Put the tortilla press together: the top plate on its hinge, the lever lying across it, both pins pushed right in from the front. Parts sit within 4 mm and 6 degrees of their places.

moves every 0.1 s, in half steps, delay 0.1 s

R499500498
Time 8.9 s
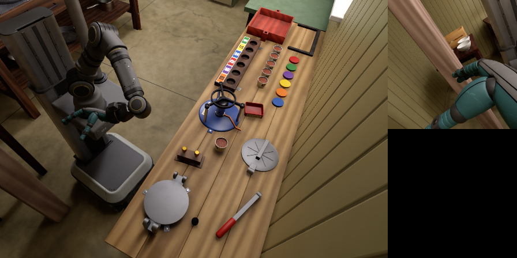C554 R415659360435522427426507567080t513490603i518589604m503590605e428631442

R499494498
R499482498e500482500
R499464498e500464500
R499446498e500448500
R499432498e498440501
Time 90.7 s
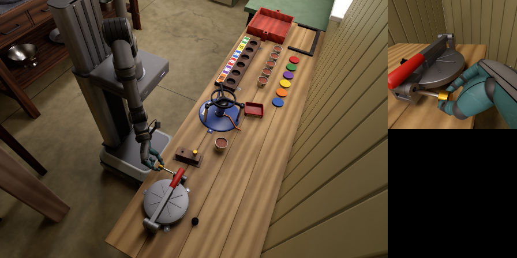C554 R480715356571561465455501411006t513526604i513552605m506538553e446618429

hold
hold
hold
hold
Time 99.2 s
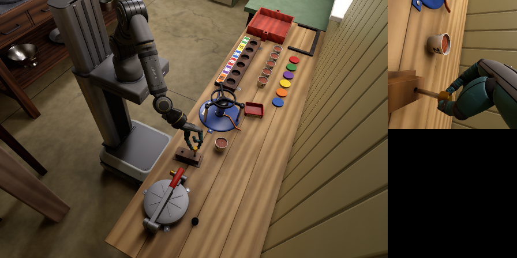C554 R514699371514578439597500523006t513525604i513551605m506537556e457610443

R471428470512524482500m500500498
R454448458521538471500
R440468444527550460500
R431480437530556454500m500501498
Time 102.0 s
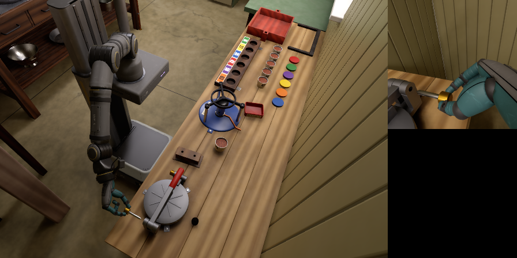C554 R455708311569563466456501410007t512525604i513551605m506538552e434635416

hold
hold
Rt504519493
hold
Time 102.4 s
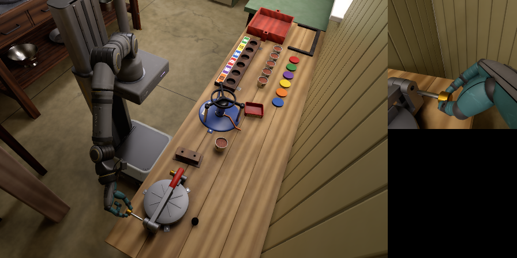C554 R456709311569563466455501411007t512525604i513551605m506538552e434636415

hold
R502494499497498497500
R503490497495496493500
hold
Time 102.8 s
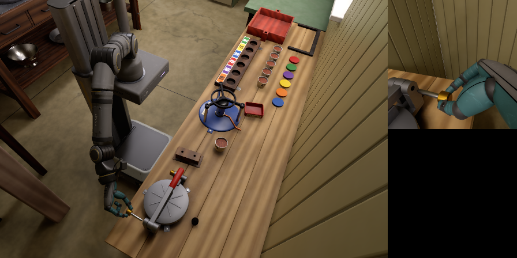C554 R456709311570563466455501411006t514525604i513551605m506538552e434636415

hold
hold
hold
R506500498500496500500
R509500496501494502500
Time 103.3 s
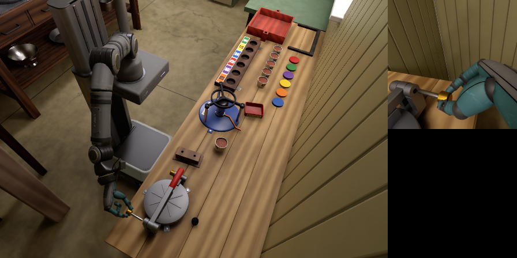C554 R456708310572561466457500410006t514525604i513551605m506538552e434637415

R512500493
R512498493
R509498496500498500500
hold
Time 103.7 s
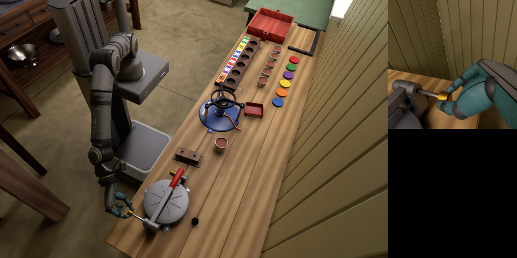C554 R458708309572561468459500409006t514525604i513551605m506538552e434638414

hold
hold
R507498497501502502500t502522491i504478490
R512498493t503529486i505472485
R524498489501502504500t504530486i506471485
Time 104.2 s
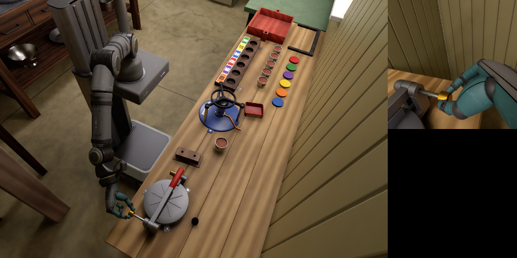C554 R458708309572561468459500409006t514525604i513551605m506538552e434638414

R533498485t505530485i506470484
R542500482
R546500480
R546500480
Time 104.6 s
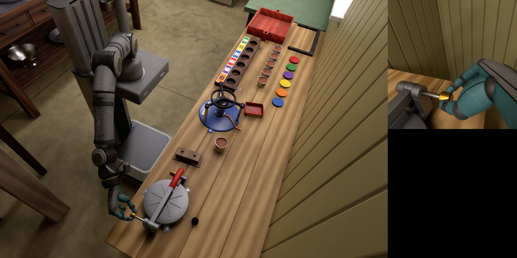C554 R461708307571563468458500409005t512527603i513551605m506538552e435639414

R547500482
R541500484
R535500486
R526500490
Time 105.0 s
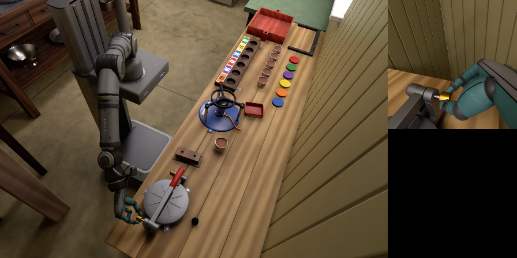C554 R466708305571563468458500409005t511526603i513551605m506538552e438642413

hold
hold
hold
hold
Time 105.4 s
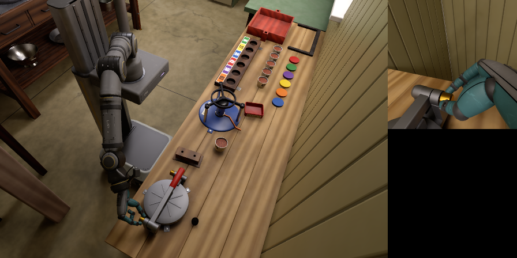C554 R468707304571563468458500409005t512526603i513550605m506538552e439644412

R504502500t504517495i503484494
R501502502t500501500i500499500
R499502503t500499500i500501500
Rt500499500i500501500
Rt500499499i500501499
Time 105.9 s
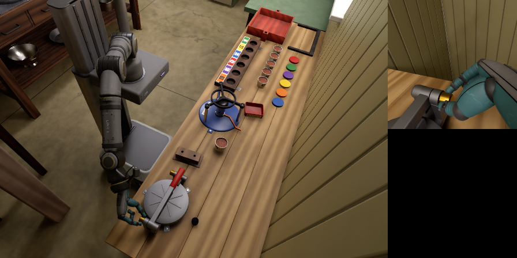C554 R468708304571563468458500409008t512524604i513552605m506538552e438643412

R499500503t500498499i500502499
R491492505t500494500i499507500m500499504
R479480512i499508500m500498506
R462456519t501498501i500505500m500498506
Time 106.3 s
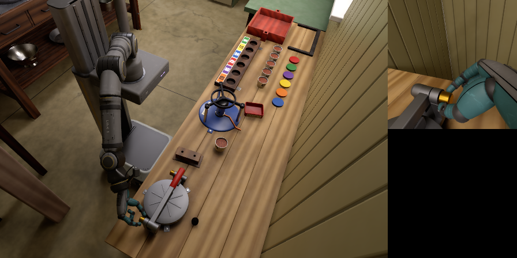C554 R468708304571563468458500409012t512521603i513555605m506537553e438643413

R450436526i500501500m499500505
R441412529m499501504
R439400532
R443400530
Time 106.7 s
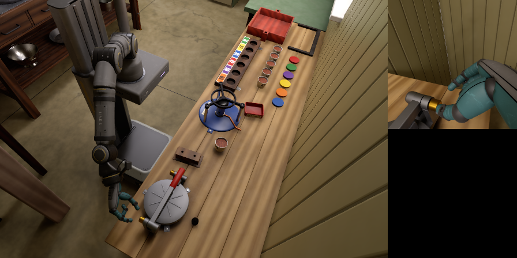C554 R461700307571563468458500409016t512519604i513560605m505536560e435635416

R452414525m500500501
R468442517
R484468508
hold
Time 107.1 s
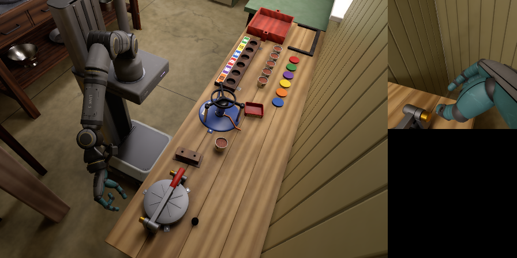C554 R453686312571563467458500409016t513519604i513560605m505536562e433625422

hold
hold
hold
hold
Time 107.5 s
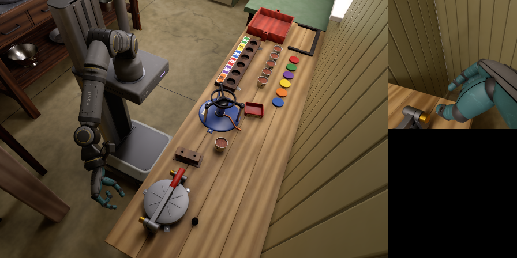C554 R452684312571563468458500409016t513519604i513560605m505536562e433624423

hold
hold
hold
hold
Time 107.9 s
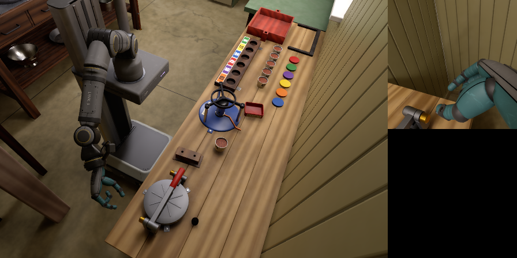C554 R452684312571563468458500409016t513519604i513560605m505536562e433624423

hold
hold
hold
hold
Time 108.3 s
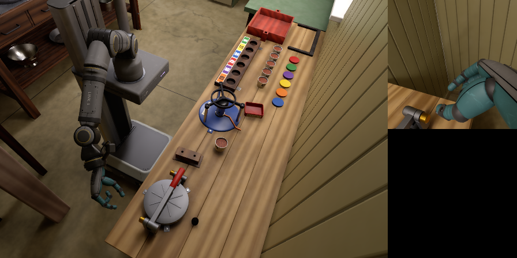C554 R452684312571563468458500409016t513519604i513560605m505536562e433624423

done
